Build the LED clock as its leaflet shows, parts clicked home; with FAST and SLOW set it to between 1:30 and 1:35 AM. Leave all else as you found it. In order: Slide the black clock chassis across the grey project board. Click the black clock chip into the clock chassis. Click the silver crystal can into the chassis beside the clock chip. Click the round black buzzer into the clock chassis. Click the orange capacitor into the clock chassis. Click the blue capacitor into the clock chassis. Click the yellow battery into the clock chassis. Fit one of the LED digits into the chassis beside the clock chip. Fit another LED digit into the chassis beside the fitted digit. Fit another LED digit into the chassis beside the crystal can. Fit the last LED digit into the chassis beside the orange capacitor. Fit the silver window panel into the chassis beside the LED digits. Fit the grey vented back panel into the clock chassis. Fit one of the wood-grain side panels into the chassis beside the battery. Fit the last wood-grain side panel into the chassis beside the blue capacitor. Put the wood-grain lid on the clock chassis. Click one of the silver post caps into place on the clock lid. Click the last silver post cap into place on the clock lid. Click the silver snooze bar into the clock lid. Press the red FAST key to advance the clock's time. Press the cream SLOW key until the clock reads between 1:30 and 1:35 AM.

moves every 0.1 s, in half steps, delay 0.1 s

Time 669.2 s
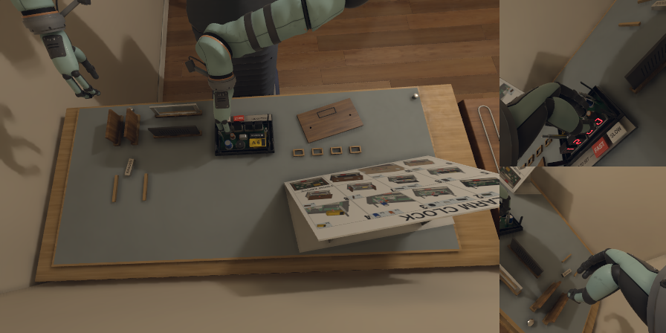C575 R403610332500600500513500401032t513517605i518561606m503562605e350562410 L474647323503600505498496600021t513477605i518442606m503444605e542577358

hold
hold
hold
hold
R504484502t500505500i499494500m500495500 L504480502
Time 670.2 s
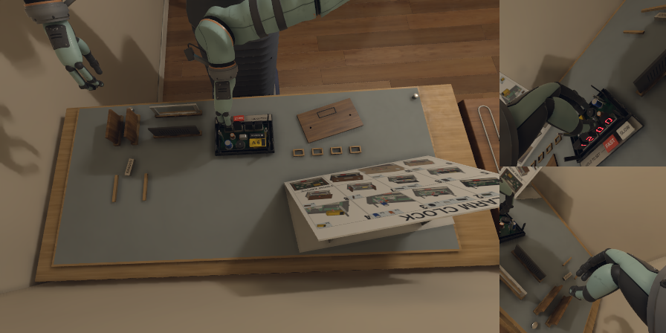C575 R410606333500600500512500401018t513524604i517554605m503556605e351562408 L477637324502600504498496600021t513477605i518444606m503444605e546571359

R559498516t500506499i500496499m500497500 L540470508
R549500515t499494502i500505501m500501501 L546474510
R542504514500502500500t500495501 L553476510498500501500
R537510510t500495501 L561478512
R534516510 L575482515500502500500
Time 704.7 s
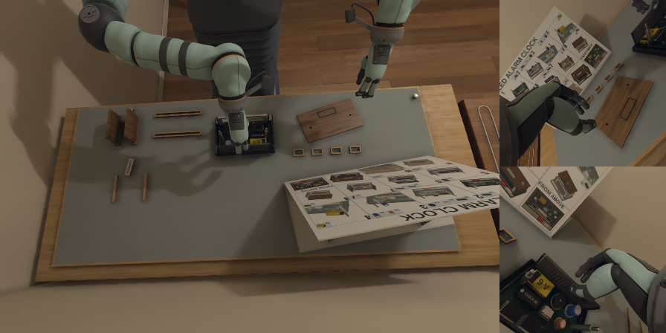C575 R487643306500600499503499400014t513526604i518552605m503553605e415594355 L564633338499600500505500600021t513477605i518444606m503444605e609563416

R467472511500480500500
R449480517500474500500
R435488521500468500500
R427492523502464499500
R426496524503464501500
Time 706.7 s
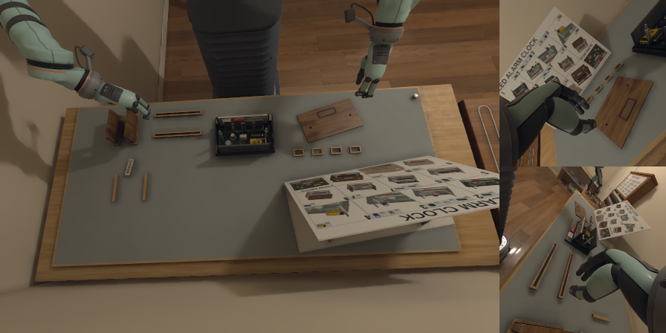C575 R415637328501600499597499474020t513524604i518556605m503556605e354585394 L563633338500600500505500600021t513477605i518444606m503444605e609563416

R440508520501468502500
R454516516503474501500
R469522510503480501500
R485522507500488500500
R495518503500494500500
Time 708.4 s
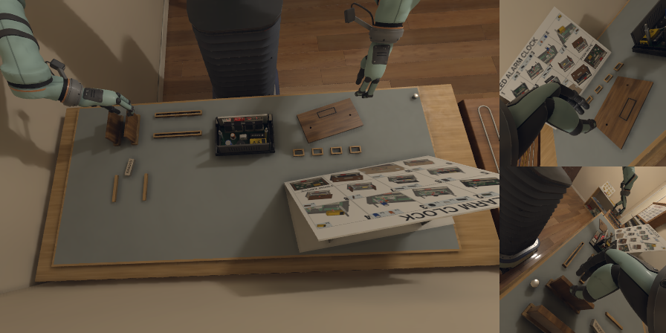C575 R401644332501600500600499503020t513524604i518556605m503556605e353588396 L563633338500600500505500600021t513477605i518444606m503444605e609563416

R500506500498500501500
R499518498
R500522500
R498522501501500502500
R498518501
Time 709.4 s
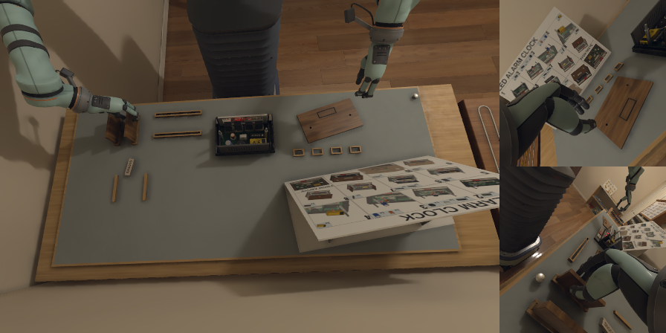C575 R401651332500600500600500503020t513524604i518556605m503556605e354592395 L563633338500600500505500600021t513477605i518444606m503444605e609563416

Ri500496500m500495500
Rt500503500i500496500m500494500
Rt500503500i500496500m500494500
Rt500503500i500496500m500494499
Rt500503500i500495500m500494499
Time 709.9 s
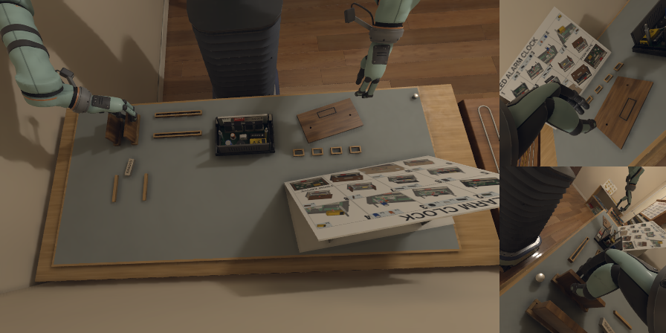C575 R401651332500600500600500503009t513528604i518550605m503548606e354592395 L563633338500600500505500600021t513477605i518444606m503444605e609563416

Rt500499500i500495500m501499499
Ri500495500m501500500
Rt500503500i500498500m501498500
Rt500508498i499498498m500497499
Rt501511497i499497498m500496498
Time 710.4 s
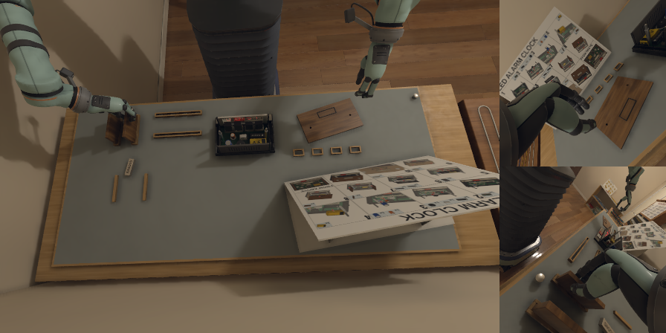C575 R401651332500600500600500503006t513527605i518545606m504546606e354592395 L563633338500600500505500600021t513477605i518444606m503444605e609563416

hold
Ri500495498m500496498
hold
hold
hold
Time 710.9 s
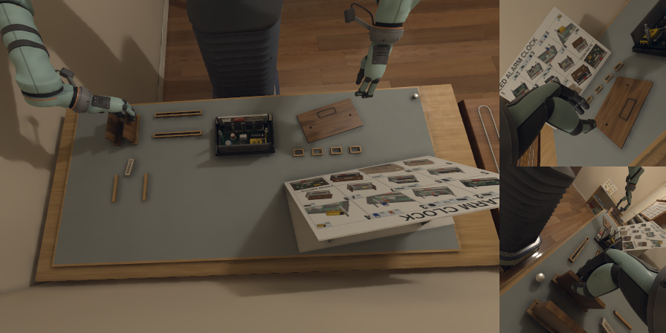C575 R401651332500600500600500504004t513529604i518546605m503546605e354592395 L563633338500600500505500600021t513477605i518444606m503444605e609563416

hold
R499488503
R501476502
R501468502
R504462502
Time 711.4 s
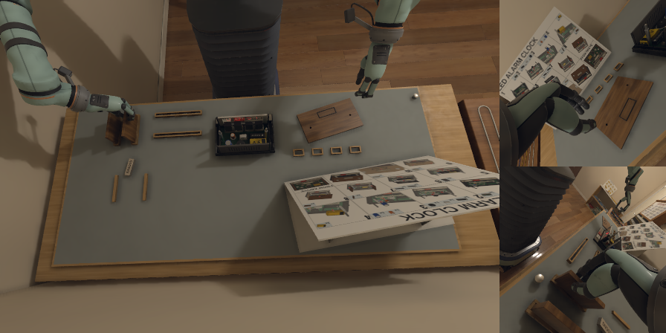C575 R401649332500600500600500504004t513529604i518546605m503546605e354591395 L563633338500600500505500600021t513477605i518444606m503444605e609563416

R513454502
R519448500
R526450501
R535456500
R546460498
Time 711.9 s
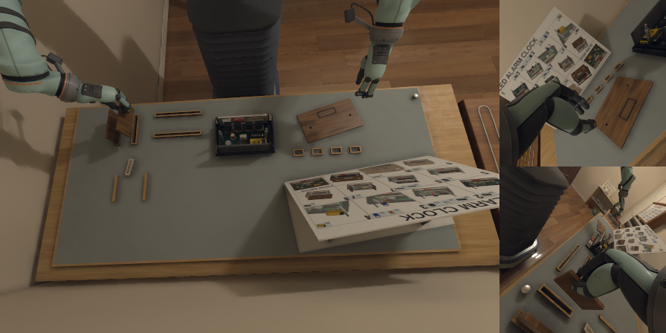C575 R405637332500600500600500503004t513529604i518546605m503545605e354586395 L563633338500600500505500600021t513477605i518444606m503444605e609563416

R556462499e516490472
R564466498e517492471
R572472499499498498500
R581476495
R588480495
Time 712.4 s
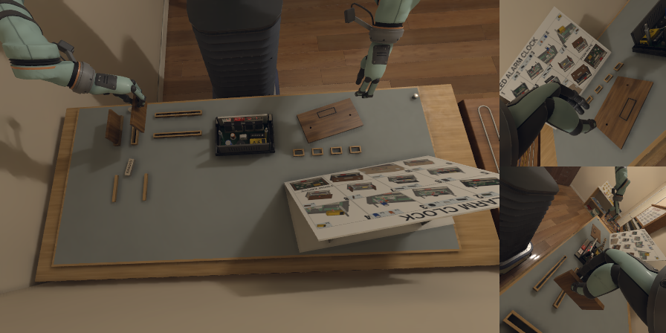C575 R421628330500600500600500504004t513529604i518546605m503545605e358584387 L563633338500600500505500600021t513477605i518444606m503444605e609563416

R596482496
R600486495
R600490495
R603492496
R603494496t500509497
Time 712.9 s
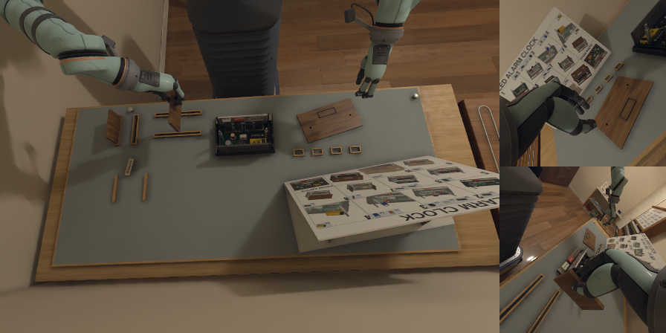C575 R447624328500600500600500505004t513529604i518546605m503545605e371586373 L563633338500600500504500600021t513477605i518444606m503444605e609563416

R602496494
R602498494e578500455
R603498496
R602498494
R602498494
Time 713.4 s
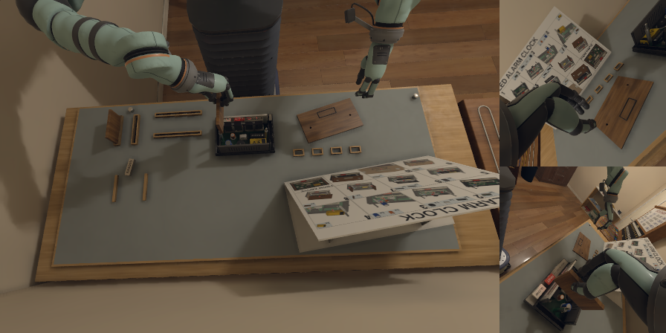C575 R477624326499600501600501505004t513529604i518546605m503545605e392587360 L564633338500600500504500600021t513477605i518444606m503444605e609563416

R602496494
R597496495
R587498496
R574498495
R553498496
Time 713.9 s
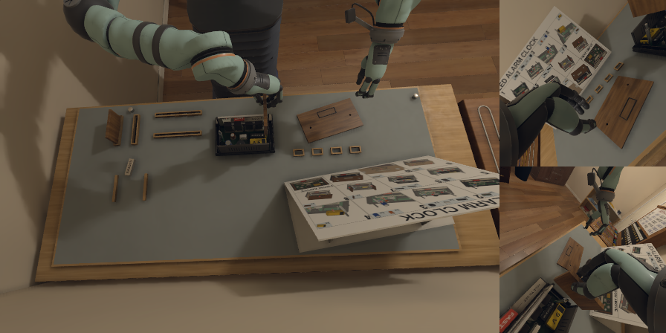C575 R505624325499600501600501505004t513529604i518546605m503545605e417586354 L564633338500600500504500600021t513477605i518444606m503444605e609563416

R533500496
R505510497
R486524499
R481548500
R487562501
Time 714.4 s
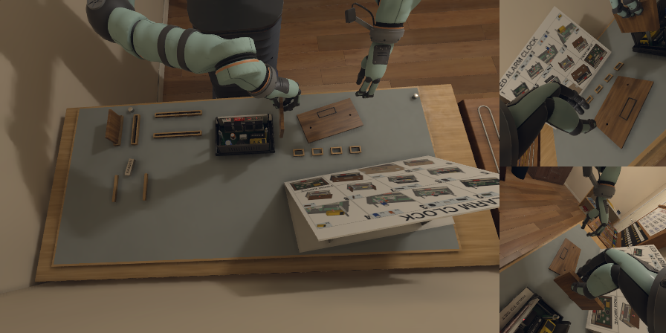C575 R512627323500600500600500504004t513529604i518546605m503545605e424588354 L564633338500600500505500600021t513477605i518444606m503444605e609563416

R492560502
R495552503e503526505
R497536502e505518504
R498520501e505514501
R498510504
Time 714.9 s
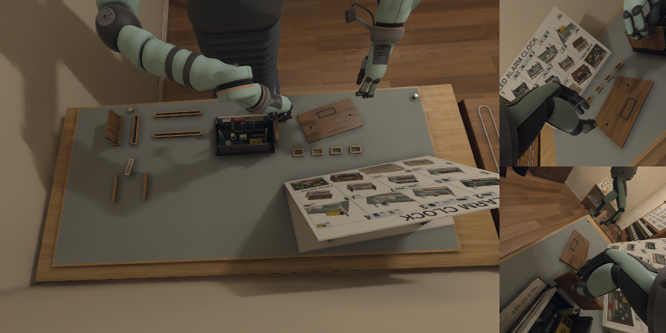C575 R510643323500600500600500504004t513529604i518546605m503545605e423597356 L564633338500600500504500600021t513477605i518444606m503444605e609563416

hold
hold
hold
Rt499508497m500495498
hold
hold
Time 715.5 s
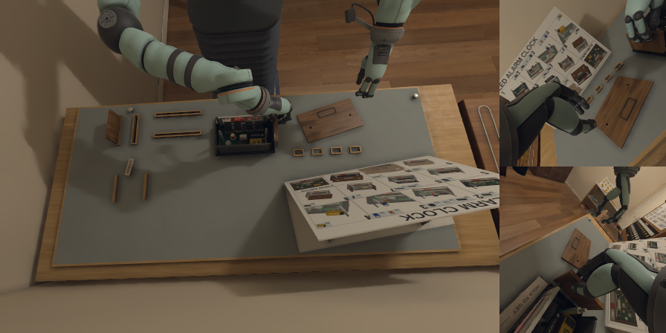C575 R510644323500600500600500504004t513529604i518546605m503545605e423598356 L564633338500600500505500600021t513477605i518444606m503444605e609563416

hold
hold
R497496502
hold
R497496502
hold
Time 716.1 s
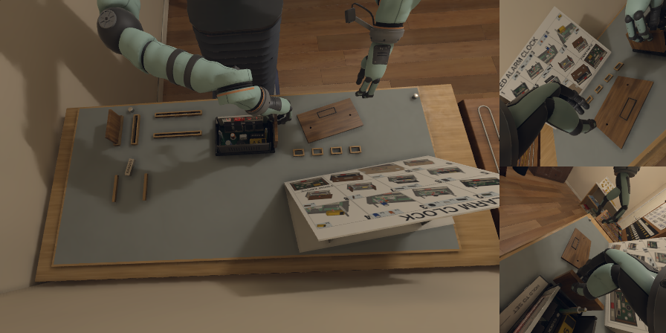C575 R510644323500600500600500504004t512529604i518546605m503545605e423598356 L564633338500600500505500600021t513477605i518444606m503444605e609563416

hold
R496498505488496500500
R493498504479492501500
R490498503485494502500
R489498502
R489498502
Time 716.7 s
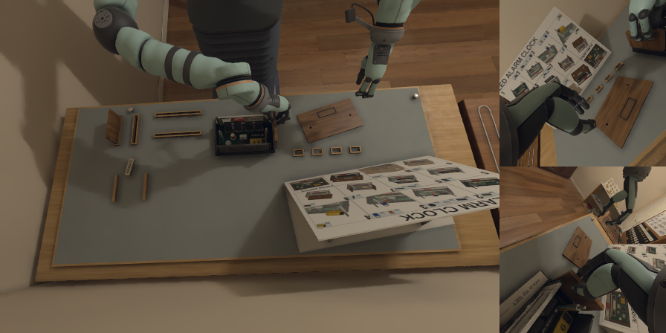C575 R509645323499599490600501508004t512529604i518546605m503545605e421597355 L564633338500600500505500600021t513477605i518444606m503444605e609563416

R488498503
hold
R496498500
R498500501
R498502504
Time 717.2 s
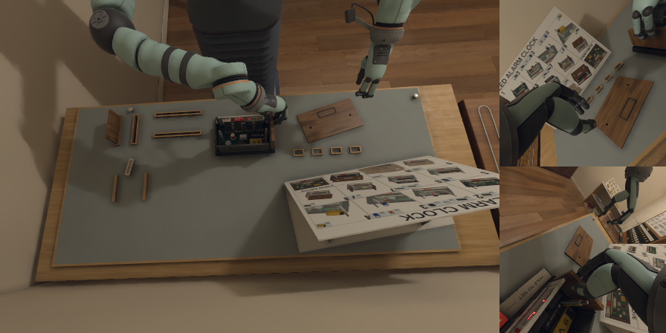C575 R507645323499599490600502508004t512529604i518546605m503545605e419598356 L564633338500600500505500600021t513477605i518444606m503444605e609563416

R497502502
R497502502
R499500505
R498500508
R499500505
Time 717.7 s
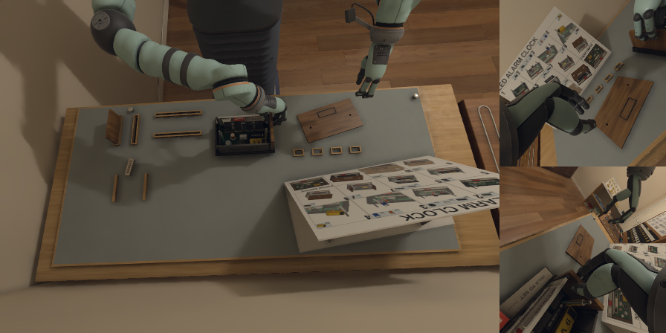C575 R507646323499599490600502508004t512529604i518546605m503545605e419598356 L564633338500600500505500600021t513477605i518444606m503444605e609563416

R497502502
R498504501502500499500
R499504498504500500500
R498502497505500501500
R498500497507500500500
